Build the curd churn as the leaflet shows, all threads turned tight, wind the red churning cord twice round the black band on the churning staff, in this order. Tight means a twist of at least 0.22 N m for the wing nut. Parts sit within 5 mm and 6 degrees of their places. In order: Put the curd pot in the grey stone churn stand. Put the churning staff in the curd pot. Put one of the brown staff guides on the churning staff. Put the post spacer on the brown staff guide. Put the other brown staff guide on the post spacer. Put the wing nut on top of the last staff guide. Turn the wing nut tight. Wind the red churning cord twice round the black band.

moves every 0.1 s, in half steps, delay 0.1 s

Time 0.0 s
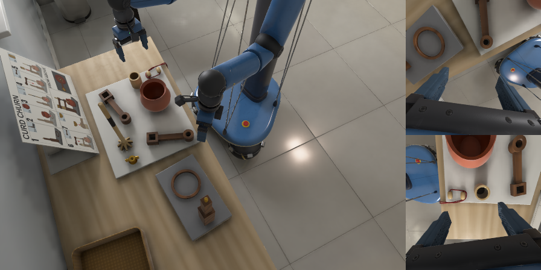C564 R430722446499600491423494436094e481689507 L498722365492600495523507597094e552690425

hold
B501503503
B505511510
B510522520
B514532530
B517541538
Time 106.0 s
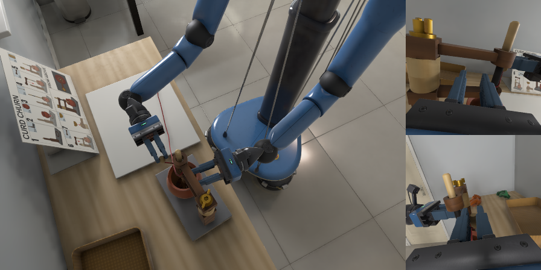C564 R467700325550500414414500450016e495683432 L488708315407500464464500593029e603694389

R526498434502498500500 L473500483
R536500437 L473500485
R535500445 L473500487
R528500460 L473498487
R516500475 L473500489
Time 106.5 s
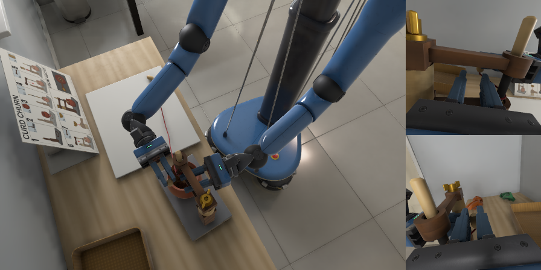C564 R475700309552500415415500448016e491675419 L481708310407500464464500593029e596692383

R505500488 L473500491
L475500492
L477500492
L483498492
hold
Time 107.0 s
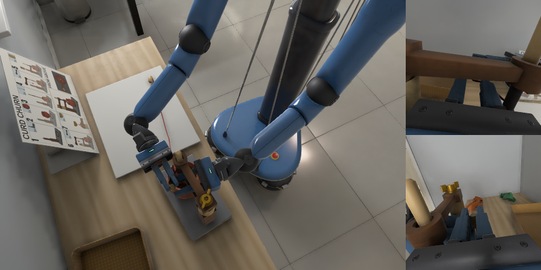C564 R476700306552500415415500448016e491673416 L473708308407500464464500593029e589690379

hold
hold
L500500500500500500471
hold
hold
hold
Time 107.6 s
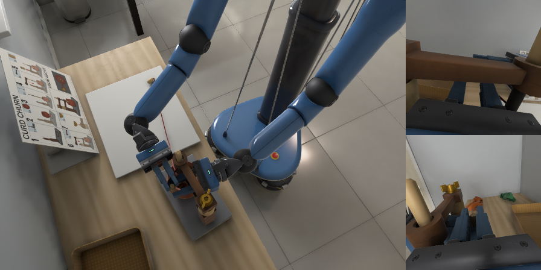C564 R476700306552500415415500448016e491673416 L473708307407501464464500593029e588689378

hold
hold
hold
hold
R502498500500500500512
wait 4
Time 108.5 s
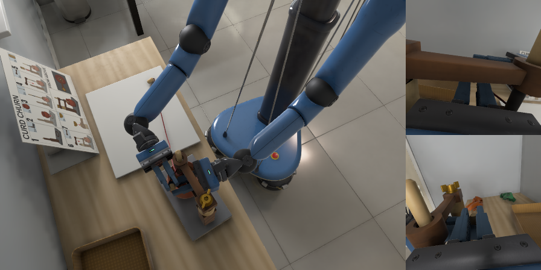C564 R476700306552500415415500448016e491673416 L473708307407500464464500593016e588689378

R500500500
R497500506
R490500517
R479500534 L504498502
R464498557 L515498507
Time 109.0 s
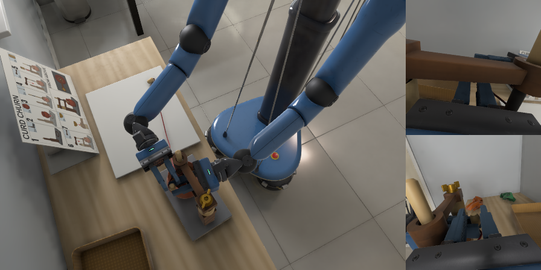C564 R475700308552500415415500448028e491674418 L473708307407501464464500593016e588689378

R463498575 L529498513
R476498586500506500500 L544498518
R502498587500514500500 L554498523
R537500576498518500500 L555496529
R567498559498522500500 L553496533
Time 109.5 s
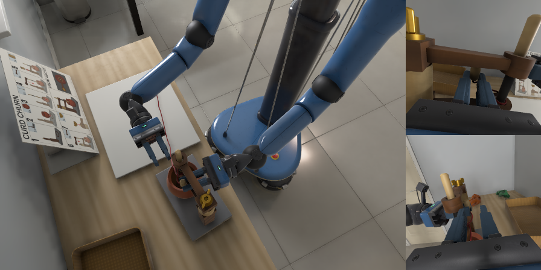C564 R469700328547501412412500453028e497685434 L482708311407501464464500593016e597692384

R585498540498522500500 L547498539
R586498520498518500500 L536498546
R577500497498514500500 L519500552
R560500478500510498500 L507500551
R535500465500506498500 L498500540
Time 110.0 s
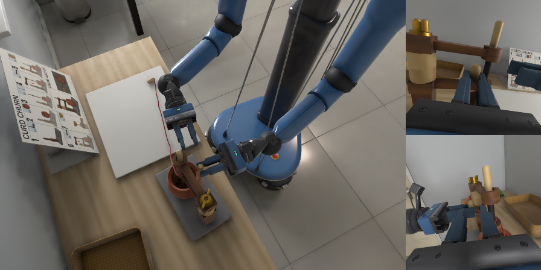C564 R489700337531500405405499469028e521694455 L493708323407501464464500593016e609695394

R516500463 L496502526
R509500469 L497500512
R506500478
R503500490
hold
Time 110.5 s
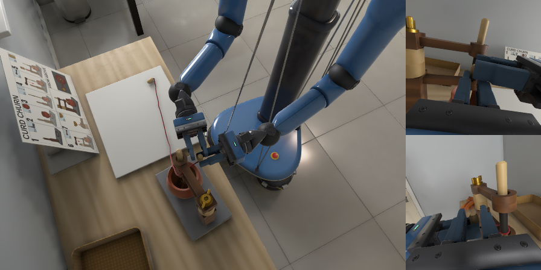C564 R495700328528500404404500472028e520694453 L493708329407501464464500593016e612695397

R502498502500500500471
hold
R500500500
hold
hold
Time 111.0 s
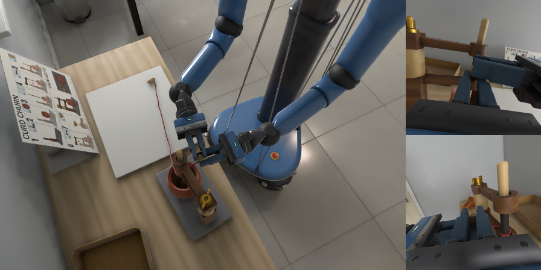C564 R495700328528500404404500472017e520694452 L493708329407501464464500593016e612695397

hold
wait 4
L502498500500500500512
hold
hold
hold
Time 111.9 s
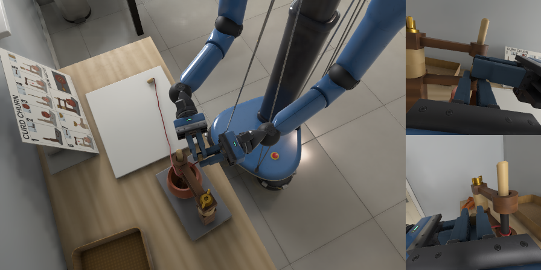C564 R495700328528500404404500472017e520694452 L493708329407501464464500593016e612695397

hold
hold
L504498502
L513498507
R498500504 L525498508
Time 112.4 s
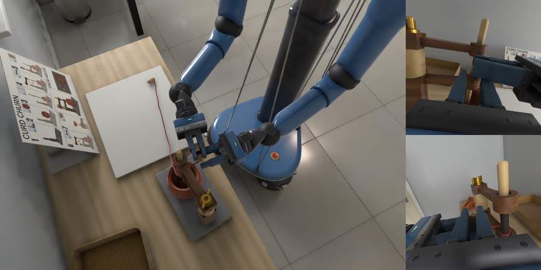C564 R495700328528500404404500472017e520694452 L493708329407501464464500593028e612695397

R493500515 L532500501
R483498531500498500500 L527500489
R468498541500496500500 L510498475
R452500542500494500500 L497498468
R439500530500490500500 L489500463
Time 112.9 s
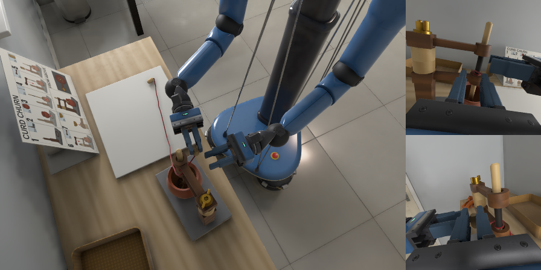C564 R491700334530500404404500470017e521694455 L499708328407501464464500593028e615695399

R432500514500488500500 L483502466
R432500494500486500500 L479500470
R438500478500484500500 L474500473
R445500465500482500500 L472500477
R456500452502484500500 L470500479
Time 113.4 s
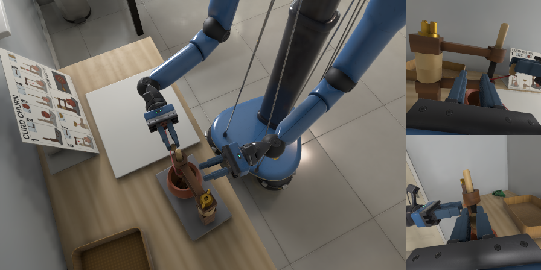C564 R473700336541500409409500459017e507691444 L494708319407501464464500593028e608694393

R472498439502486502500 L470500481
R490498433502490502500 L471500483
R512498433502494500500 L473500485
R526500434500496500500 L473500485
R536500439 L473500485
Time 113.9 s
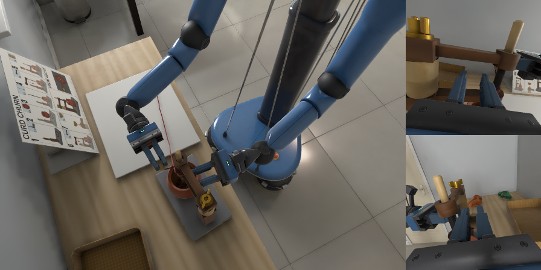C564 R468700320552500415415500448017e491679425 L486708313407501464464500593028e600693387

R535500445 L473498485
R526500458 L473498487
R516498475 L473500489
R507500491 L473500489
L475500492
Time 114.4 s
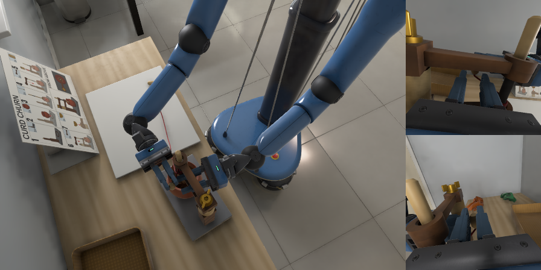C564 R476700307553500415415500447017e491673416 L478708310407500464464500593028e593691381

L477500492
L483500492
L492500497
hold
hold
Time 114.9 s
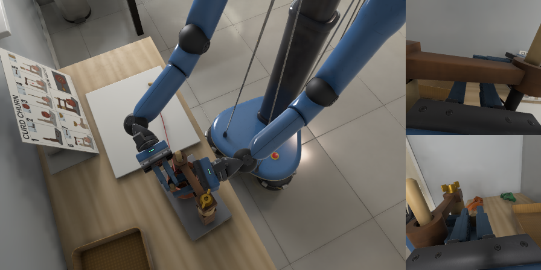C564 R476700306553500415415500447017e491673416 L473708308407501464464500593028e589689378

L500500500500500500471
hold
hold
hold
hold
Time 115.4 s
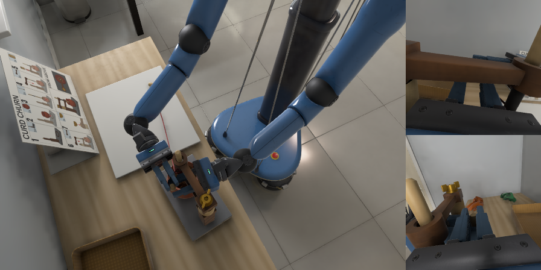C564 R476700306553500415415500447017e491673416 L473708308407501464464500593028e588689378

hold
hold
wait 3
R500498500500500500511
hold
hold
